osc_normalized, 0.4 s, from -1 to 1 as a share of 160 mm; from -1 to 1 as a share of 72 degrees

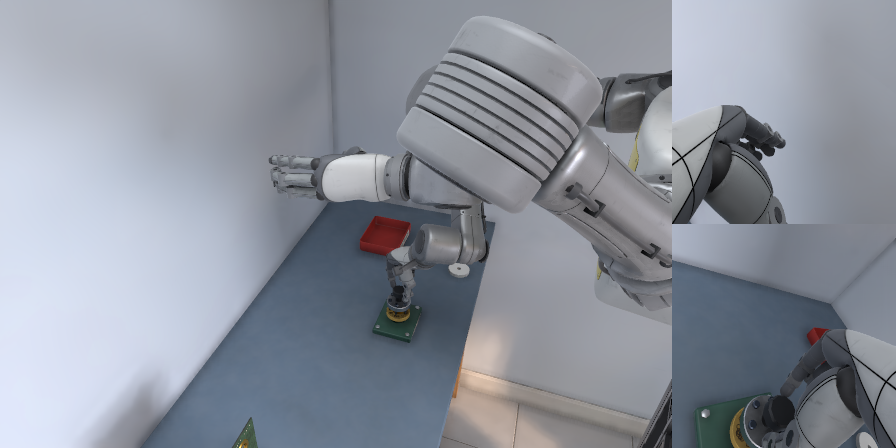R 519 -13 109, 0 0 -100, 84 -55 0, 25, tips 14 22 134, 16 80 135, 7 47 80, -11 44 71. L 550 254 570, 85 -47 -24, -49 -87 -4, 104, tips 9 10 133, 25 -112 135, 7 -113 135, -11 -113 131. Base. Camera 117 831 936, 47 -68 -56, -84 -55 -3

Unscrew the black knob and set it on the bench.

[0.000, 0.000, 0.000, 0.000, 0.000, 0.000, 0.74, 0.014, 0.050, 0.001, -0.002, -0.052, -0.003, 0.000, 0.000, 0.000, 0.000, 0.000, 0.000, 0.000, 0.000, 0.000, 0.000, 0.000, 0.000, -1.00, 0.000, 0.000, 0.000, 0.000, 0.000, 0.000, 0.000, 0.000, 0.000, 0.000, 0.000, 0.000, 0.000, 0.000, 0.000]
